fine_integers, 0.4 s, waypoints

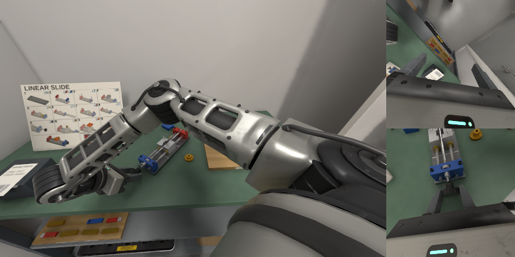R 451 -95 44, 20 -68 -71, -96 -29 0, 40. L 420 262 301, 0 0 -100, 0 100 0, 110. Base. Head -43 36. Camera 104 -60 443, 59 -55 -59, -68 -73 0
45091,-9469,4368,20403,-15208,8414,4042,42009,26158,30109,-20,31409,3,11000,0,0,0,-7494,6278

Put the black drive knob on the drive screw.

45329,-10284,4359,20400,-15215,8403,3043,42013,26168,30109,-21,31412,1,11000,-9,-3,-2,-7490,6278
